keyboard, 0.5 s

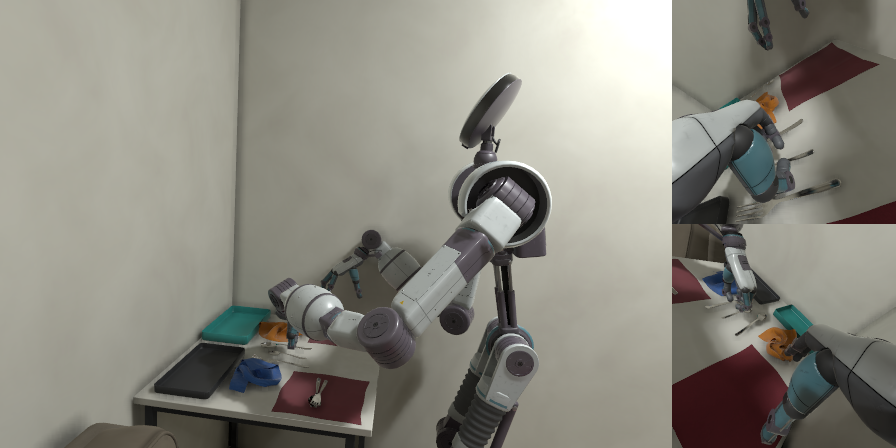R 59 547 1787, 0 100 0, -97 0 -23, 119, tips 21 -14 152, 30 130 154, 6 130 155. L -112 658 1513, 0 100 0, -3 0 -100, 8, tips 24 -38 133, 26 -79 136, 9 -54 92. Base. Camera 704, 1 14 99, 100 -6 0

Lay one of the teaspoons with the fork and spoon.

L> a10 f11 w7 e5
